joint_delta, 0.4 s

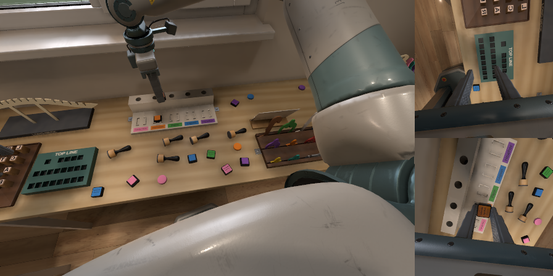R joints 109 17 -106 99 -73 78 -10, 571 -16 154, -1 -1 -100, -100 4 1, 31. L joints 112 75 -99 126 -78 96 -48, 442 401 186, 0 -1 -100, 98 -17 0, 50. Torso joints 597. Base. Camera 119 -22 547, 49 -19 -85, -35 -94 0

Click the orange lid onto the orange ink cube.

R430434451440442430602490 L500500500501500499501500
